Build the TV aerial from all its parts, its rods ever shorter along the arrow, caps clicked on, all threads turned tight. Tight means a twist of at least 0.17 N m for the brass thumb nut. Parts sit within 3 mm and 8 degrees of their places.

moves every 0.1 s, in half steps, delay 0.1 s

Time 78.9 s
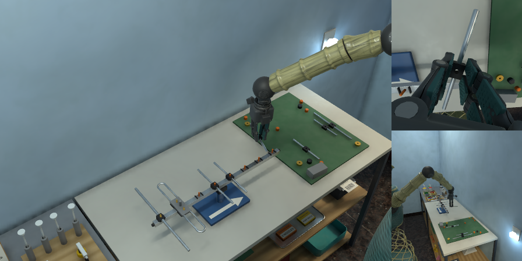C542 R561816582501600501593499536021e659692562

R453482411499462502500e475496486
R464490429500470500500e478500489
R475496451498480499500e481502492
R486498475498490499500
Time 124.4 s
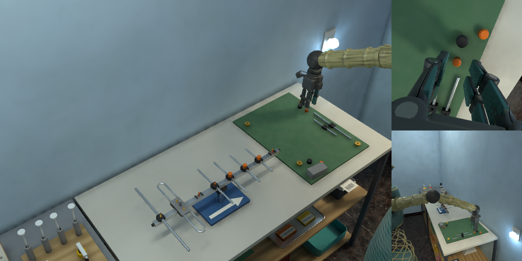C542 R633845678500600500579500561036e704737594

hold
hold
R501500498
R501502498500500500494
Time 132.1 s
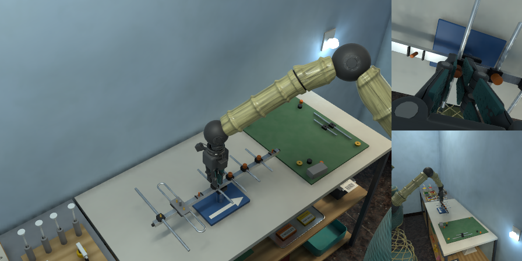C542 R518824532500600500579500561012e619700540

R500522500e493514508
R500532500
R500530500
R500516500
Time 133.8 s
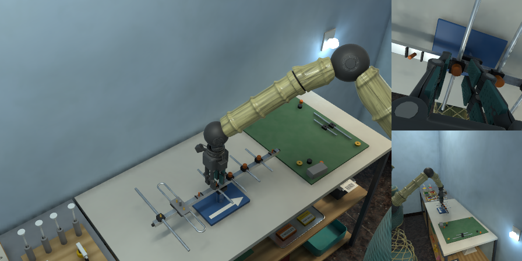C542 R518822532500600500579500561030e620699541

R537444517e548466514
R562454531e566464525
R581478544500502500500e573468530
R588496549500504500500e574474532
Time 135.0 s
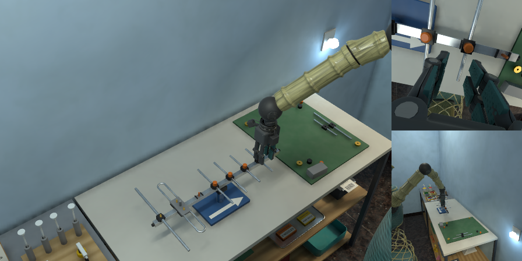C542 R571819560499600500582501557036e665686559

R585534546501504498500
R583540543e553510524
R581544543501502498500e552514528
R579548544e545516524
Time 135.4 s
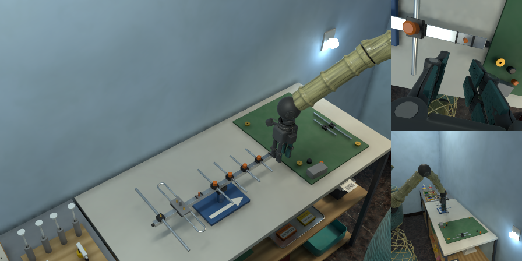C542 R589828570500600500583500555036e678688564

R577552543501504498500e539516522
R576554539e536518521
R574554538500502500500e533518522
R563548533500502500500e526518518
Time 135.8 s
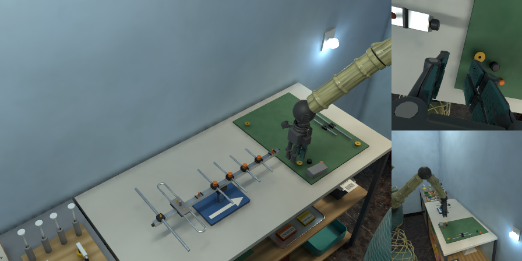C542 R606840579500600499584501554036e687693570

R545536524e517514513
R525520514502502499500e508508507
R509506505e501502502
Re496498499
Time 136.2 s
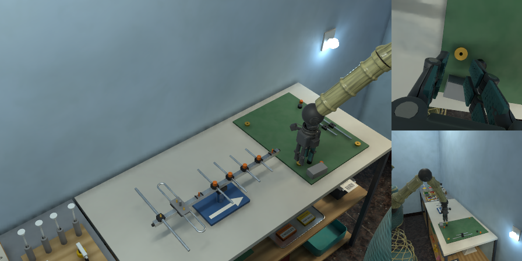C542 R613845583500600500585500552036e690695572

hold
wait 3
R498498499
hold
hold
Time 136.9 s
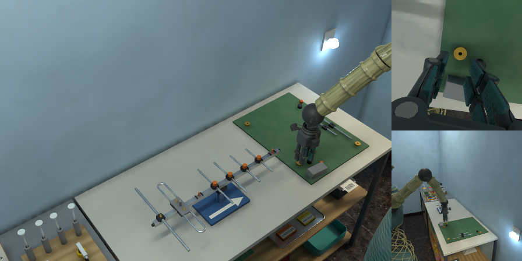C542 R613845583500600500585500552036e689695571

hold
R501504498500508500494
R499510498500516500500
R496518499500524500500
R496522499500530500500
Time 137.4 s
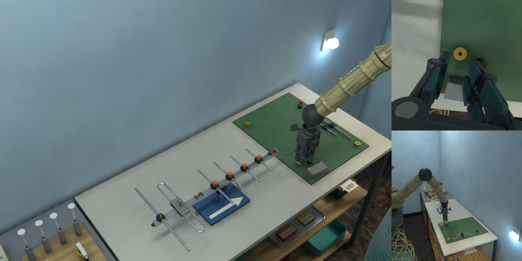C542 R613847583500600500589500545030e685694571

R499524498500526500500
R499526498500518500500
R498528499e477514506
R500530500e483516510
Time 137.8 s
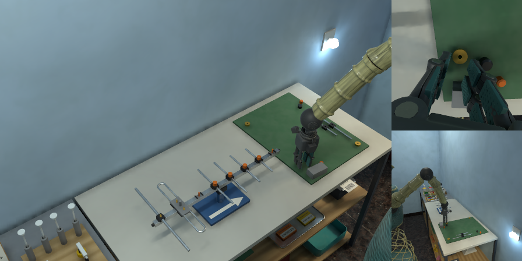C542 R612852583500600500596500529030e678695571

R502520501500500500500e488510507
Re496502501
hold
R499498498500500500470
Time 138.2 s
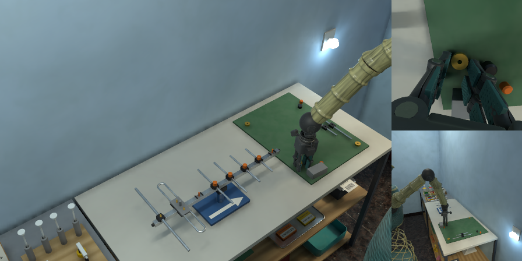C542 R612856583500600500596500529030e677697571

hold
hold
R501500498
hold
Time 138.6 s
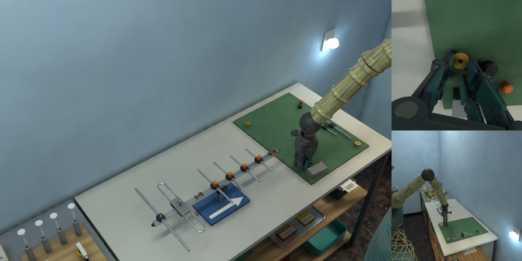C542 R612856583500600500596500529022e677697571

hold
hold
R498480499
R495458496
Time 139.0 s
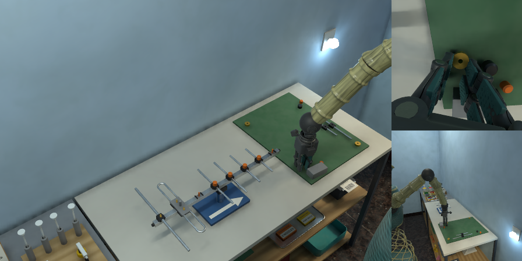C542 R612854583500600500596500529022e678696571

R479440486500496500500e523474484
R462436472500492500500e514474481
R444434463500484500500e502476480
R434434456500476500500e495482482
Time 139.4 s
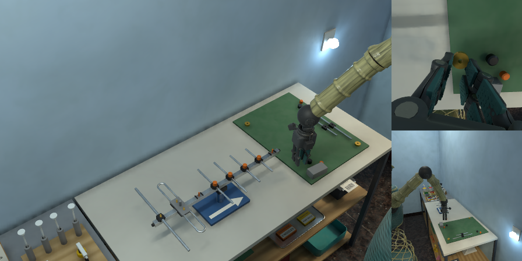C542 R604841578500600500594500535022e680690566

R428434454500474500500e488486484
R427440451500474500500e481490486
R425446451500474500500e475492486
R423450450500474500500e468494487
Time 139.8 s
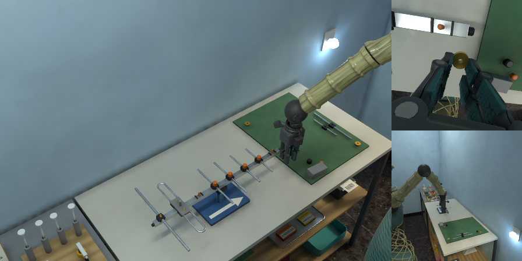C542 R588827567500600501585499553022e676687562

R420454447498474501500
R418458447498474501500
R418464447500472500500e450502487
R416470444500472500500e445508488
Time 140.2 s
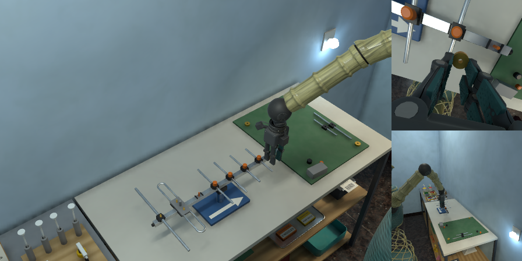C542 R570818555501600500572499570022e666687559

R414478444499474502500e439510486
R412482443499474502500e436514485
R413486441499474502500e432516484
R413492441499474502500e430520482
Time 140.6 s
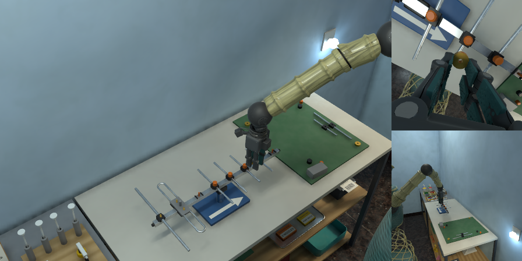C542 R551814543501600500556500583022e651689555

R412496443499474502500e426524481
R412498443500474500500e427528479
R412498443500474500500e426530476
R413500441499474502500e426532474
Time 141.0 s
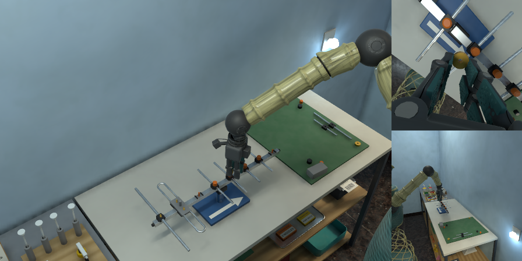C542 R531813530501600500538500592022e634695550

R413500441499474502500e429532473
R412500443499474502500e428536469
R412500443499474502500e429538465
R412500443501472502500e430540463
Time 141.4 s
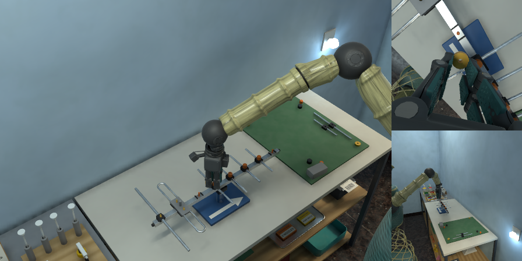C542 R512813517501600499518500598022e618704543

R414500444501474502500e432542461
R420500447499476502500e435542460
R435500458500480500500e449534466
R456500473501486502500e467524478
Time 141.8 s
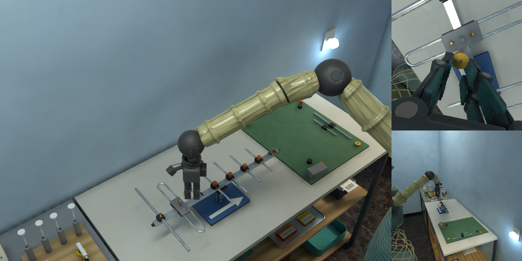C542 R495813505501600500500500600022e603713535

R479500486e484512489
Re497502497
R502498501500500500500
hold
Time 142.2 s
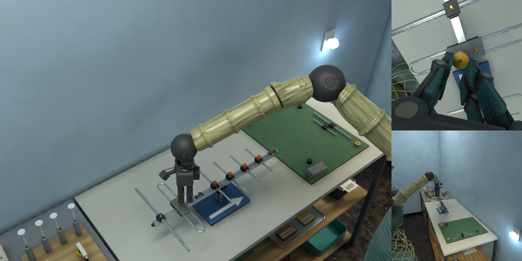C542 R492813503500600500497500600022e602714533

R500502500
R507520498
R516536496
R514542496
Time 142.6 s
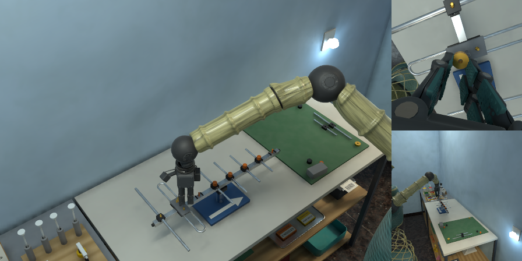C542 R493818503500600500497500600022e601715534

R509536496
R505528497
R502518499
R500516500
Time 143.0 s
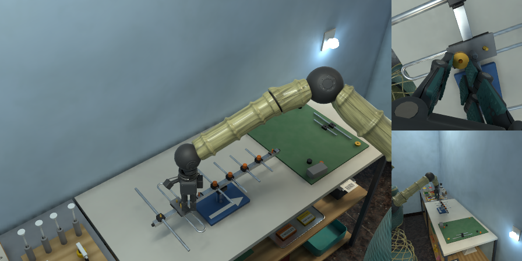C542 R495824503500600500497500600022e600716534

R500516500
R500510500
hold
hold
R500502494500542500500e496492486
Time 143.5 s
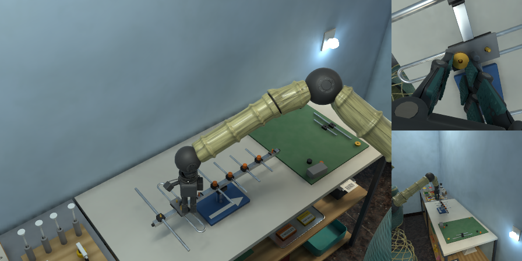C542 R495826503500600500497500600022e600717534

R498502485500584500500
R494502484500598500500
R492502483500598500500e487474446
R489502486499598502500e488478449
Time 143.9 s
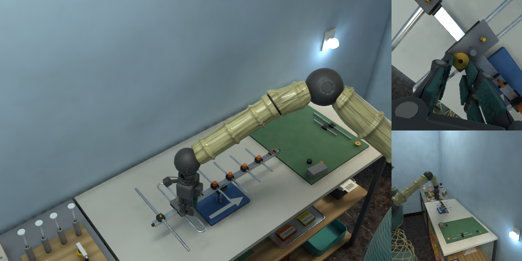C542 R494826500500600500554500584022e598712524

R487502488499598502500e485480444
R486502490500598500500
R486502492499596502500
R485500496499596502500e485488444
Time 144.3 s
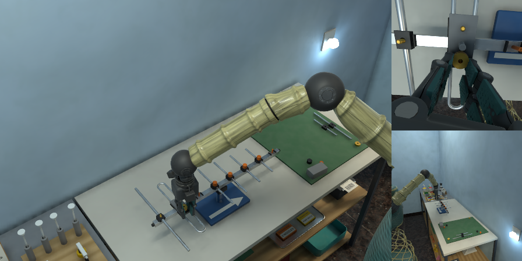C542 R491826498500600500597499524022e594707511

R484502497500590500510e485496450
R490500499500558500509e493498475
R499500498499514502500e501502511
R509500498499458502500e511508547
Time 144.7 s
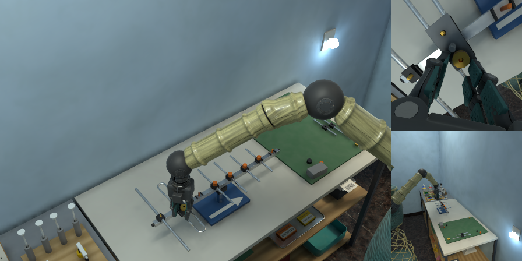C542 R489826498501600500596499472031e592707506

R516500496500412500500e515514563
R517498499500396500500e518514566
R520498504500392500500e518516566
R520500510500392500500e519520564
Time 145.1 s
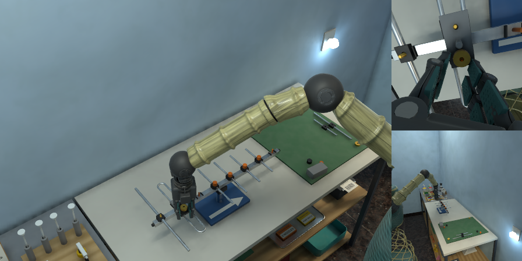C542 R492826497500600500594500535031e596710520

R516500515500394500500e517526563
R512502516500394500500e515532563
R507500519500394500500e514534558
R506500521501394498500e511538555
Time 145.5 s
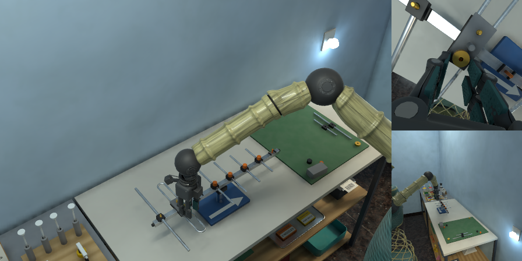C542 R495826500500600500537500593031e600717533

R503500520501400498483e509538548
R499502512500438500500
R499502502500484500500
R500500492500542500500
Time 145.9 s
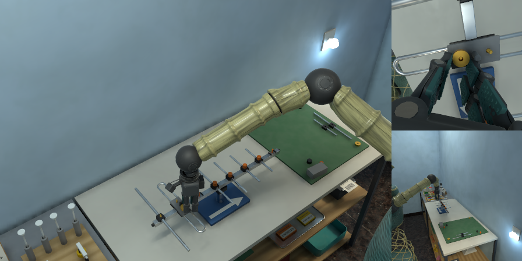C542 R496826504500600500480500598024e601722540

R499500483500586500500e491468458
R496500478500606500500e488464447
R492500479500610500500e486464442
R487500482500614500500e483466437
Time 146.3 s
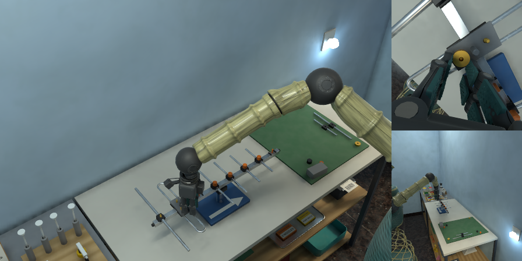C542 R495826500500600500543500590024e599714529

R484500485500616500500e482472434
R481500488500616500500e481476430
R479500492502614501500e481480430
R478500496502616501500e481484430
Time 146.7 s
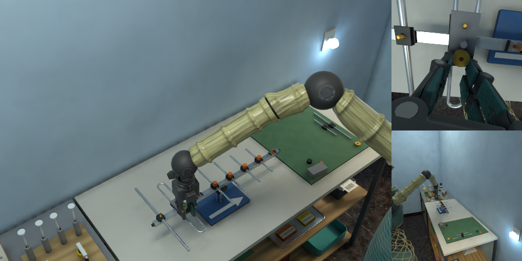C542 R492826497501600499597500524024e595709514

R479500500502614501500e482488432
R485498502502580501500
R494498500502534501500
R499498498499506502500
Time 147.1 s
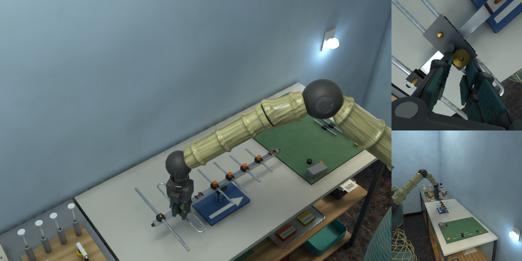C542 R488827498501600500590500456023e592708504

R501498498
R501498498500498500510
R501498498500500500507
Re504504516
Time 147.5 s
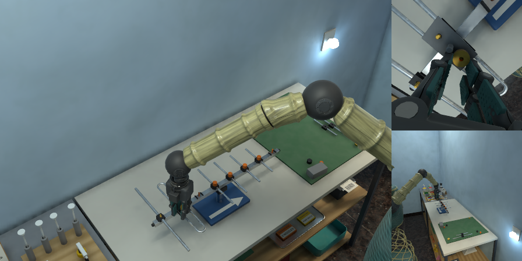C542 R488826498501600500590499455031e592708504

R507500498500468500500e509512546
R513502498500424500500
R519500499500398500500e519512564
R523500500500388500500e521518571
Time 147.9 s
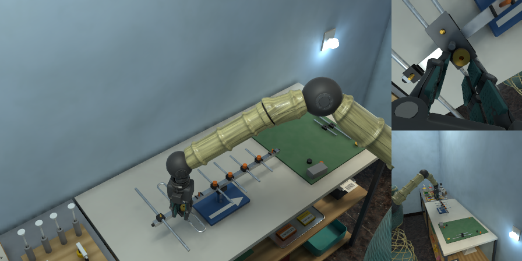C542 R490827497500600500600500491031e594710516

R521498508500386500500e522520569
R519500512500386500500e518524566
R517500513500388500500e517528563
R512502516501390498500e516536561
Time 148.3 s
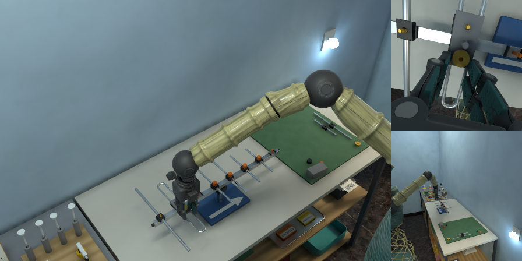C542 R494826499500600500571500571031e599715530

R509500519501390498500e513538556
R505500520499392498500e513538550
R501500517498404499483e509534540
R499500510500444500500e505522524
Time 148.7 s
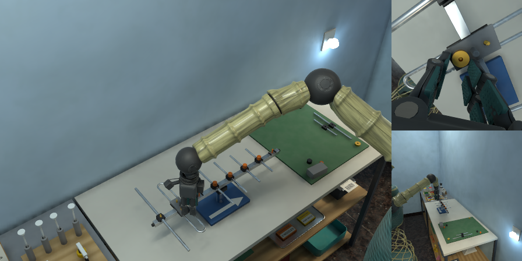C542 R496826503500600500496500600030e601724541

R500500500500492500500
R500500492500546500500
R499500483502588501500e491466460
R495500480502606501500e487464450
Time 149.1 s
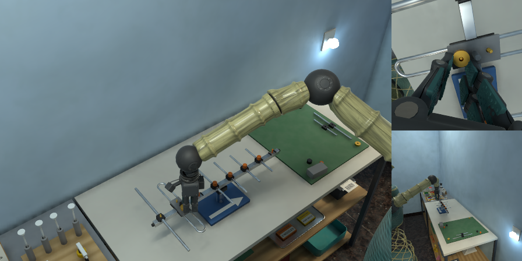C542 R496826502500600500504500600022e600721538

R491500481500608500500e487464446
R489500482500608500500e484466441
R486500485500610500500e484470439
R482500489499612502500e482474439
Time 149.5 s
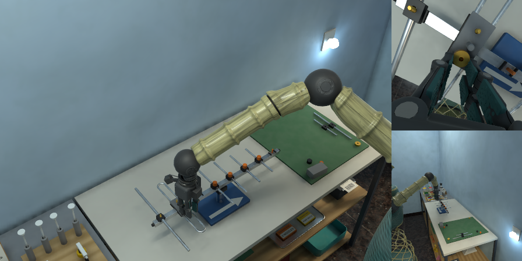C542 R494826498500600500576500565022e597714526

R479500492499614502500e482476434
R478500496502616501500e480480432
R479500500502616501510e482484434
R485500502502586501509e487490450
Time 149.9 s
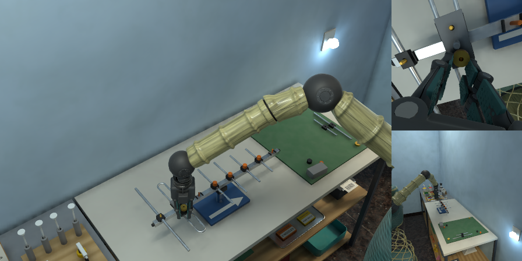C542 R489826497501600500598499482023e593710512

R493498502501538502500
R504498499499478502500
R515498498500422500500
R521500500500392500500e516514561
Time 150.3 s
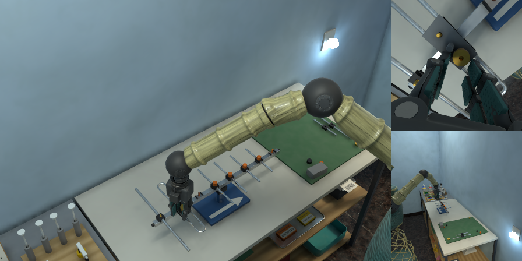C542 R489826497500600500596500472031e594710513

R522502502500384500500e519520570
R521500508500384500500e520522568
R518500509500388500500e516526565
R515500513500390500500e516530561
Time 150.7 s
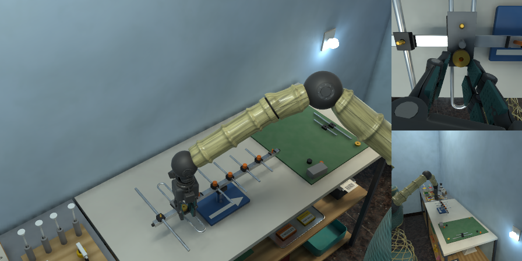C542 R493826498500600500583500556031e598714528

R512502516501392498500e515534556
R509500519501394498500e513536554
R505500520500396500500e513536550
R501500517500404500483e509536540
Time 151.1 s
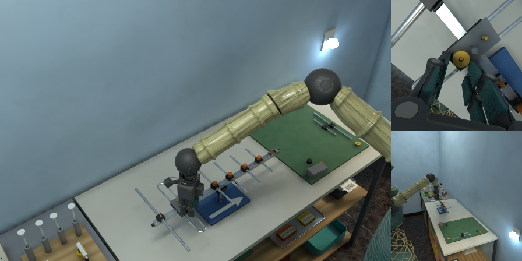C542 R495826502500600500515500599031e601722540

R499500510500442500500
R500500500500490500500
R500500492500546500500
R499500483500588500500e490468462
